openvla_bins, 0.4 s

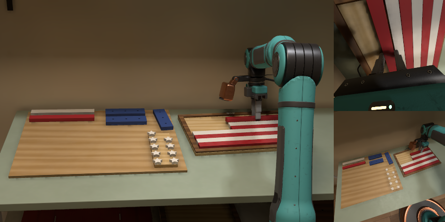R 351 17 1828, 3 98 19, 19 18 -97, 27. Camera 823, 5 -90 -43

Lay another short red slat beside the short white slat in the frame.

130 131 127 128 128 128 98
